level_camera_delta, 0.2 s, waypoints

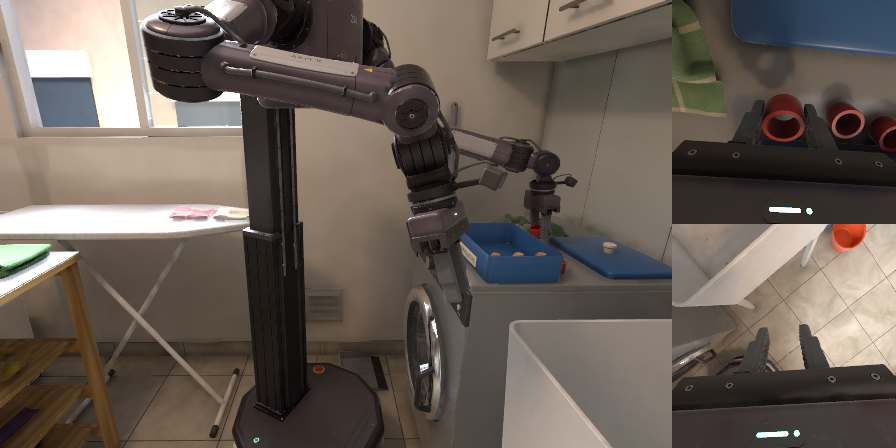R 175 245 467, 27 94 -23, -55 -5 -83, 34. L 617 350 1029, 10 100 0, 1 0 -100, 44. Base. Camera 407, 0 30 95, 100 0 0

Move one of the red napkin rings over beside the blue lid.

R500500501 L501530501500500499510 B500500500
